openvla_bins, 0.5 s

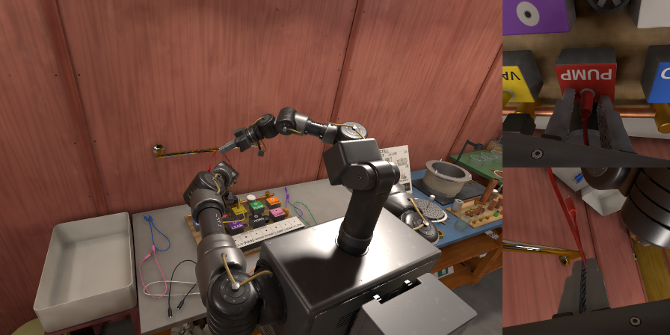R -115 -73 1139, -88 42 24, 1 51 -86, 3. L -146 201 1303, -12 65 75, -98 4 -19, 27. Camera 922, 7 -86 -51

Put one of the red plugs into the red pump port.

128 128 128 128 128 128 0 136 68 74 161 133 140 106
